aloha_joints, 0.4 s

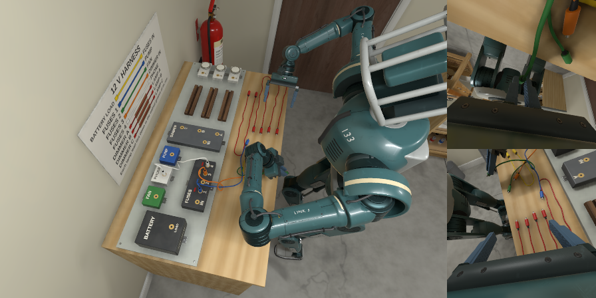R joints 22 100 -39 127 127 -53 108, 305 -274 150, 4 62 -79, 100 -9 -2, 110. L joints 79 25 -104 109 116 -73 87, 238 26 68, -63 -15 -76, 22 -98 1, 13. Torso joints 452. Base. Camera 386 553 1019, 10 -52 -85, -98 -21 1
[1.377, 0.441, -1.821, 1.894, 2.021, -1.270, 1.516, 0.11, 0.383, 1.754, -0.688, 2.219, 2.209, -0.927, 1.889, 1.00, 0.452, 0.000, 0.000, 0.000]

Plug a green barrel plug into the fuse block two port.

[1.626, 0.533, -1.769, 1.988, 1.890, -1.360, 1.508, 0.00, 0.389, 1.760, -0.683, 2.222, 2.217, -0.933, 1.891, 1.00, 0.449, 0.000, 0.000, 0.000]
